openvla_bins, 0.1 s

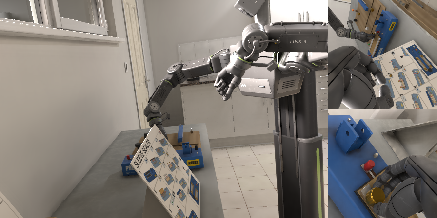R 3 188 1466, 13 97 19, 27 15 -95, 12, tips 6 27 103, 22 53 105, 5 50 103, -8 36 47, -18 35 43. L 181 -25 931, -42 91 -6, 6 -4 -100, 0, tips 15 -31 91, 16 -48 92, 6 -37 62, -8 -34 56, -18 -33 50. Base. Camera 535, -13 -98 -18

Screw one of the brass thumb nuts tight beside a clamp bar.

128 128 128 129 133 129 1 128 128 128 128 128 128 128 128 128 128 128 128 128 128 128 128 128 128 128 128 128 0 128 128 128 128 128 128 128 128 128 128 128 128 128 128 128 128 128 128
